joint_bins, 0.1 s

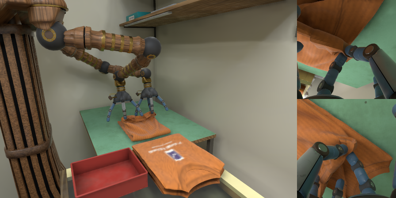R joints 14 85 -121 115 75 -81 31, 454 -30 903, -1 -29 -96, 27 92 -28, 1, tips 0 -10 177, 116 0 177, 0 11 178, -116 0 177. L joints 31 60 -92 92 67 -74 -44, 662 -28 903, 0 -28 -96, 27 92 -27, 2, tips 0 9 178, 116 0 177, -1 -12 177, -116 0 177. Torso joints 451. Base. Camera 88 -1196 1377, 41 87 -28, 90 -43 -3

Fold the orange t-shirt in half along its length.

128 128 128 128 128 128 128 0 128 128 128 128 128 128 128 128 128 128 128 128 129 127 128 128 128 129 127 0 128 128 128 128 128 128 128 128 128 128 128 128 128 128 128 128
